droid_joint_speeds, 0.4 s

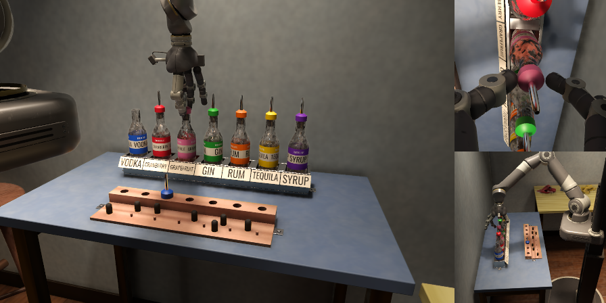R joints 28 41 48 102 -55 57 5, 625 80 232, 8 2 -100, 95 30 8, 33, tips 0 -27 174, 30 95 177, 0 29 177, -30 94 176. Torso joints 876. Camera -139 -516 406, 82 48 -31, 51 -86 1

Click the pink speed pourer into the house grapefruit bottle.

[0.11, -0.13, 0.08, -0.03, 0.10, 0.15, -0.20, 0.77, 0.000, -0.006, 0.003, 0.000, 0.028, -0.015, 0.000, -0.001, 0.003, 0.000, 0.026, -0.014, 0.000]
